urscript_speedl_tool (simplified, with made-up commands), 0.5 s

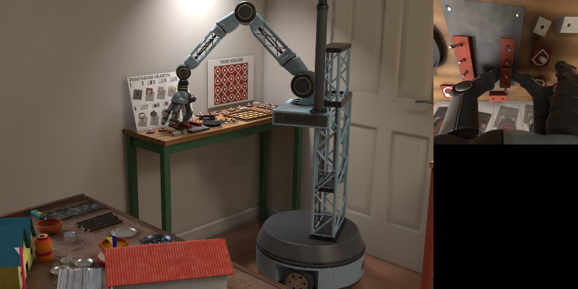R -199 725 3282, -5 100 -4, -72 -6 -69, 20, tips 0 -23 176, 30 105 171, 0 21 178, -30 105 171. Base. Camera 770, 0 25 97, 100 0 0

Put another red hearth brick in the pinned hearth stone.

speedl(in_tool([0.001, -0.001, 0.007, 0.00, 0.00, 0.00]), a=5)
rq_move(245)
set_thumb([0.000, -0.004, 0.000])
set_index([0.000, 0.000, 0.000])
set_middle([0.000, 0.008, 0.002])
set_ring([0.000, 0.000, 0.000])
set_base([0.000, 0.000, 0.000])
